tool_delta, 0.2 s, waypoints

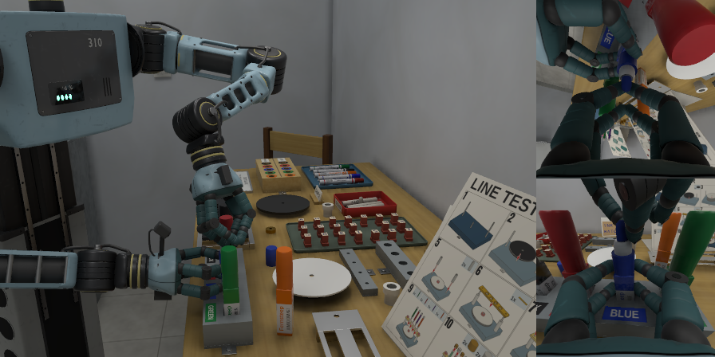R -87 405 771, 98 12 17, 18 -1 -98, 19, tips 18 -19 131, 19 16 130, -19 16 130, -19 -18 130. L -70 337 754, 27 88 -39, 81 2 59, 0, tips 18 5 127, 19 -4 128, -19 -5 129, -19 5 129. Base. Camera 487, -1 29 96, 100 2 0

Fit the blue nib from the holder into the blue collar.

R500503500500500501485t500539477i500450455m501451445r501551444 L502499496500500500500t501500501i500503499m500504498r500496498 B500500500
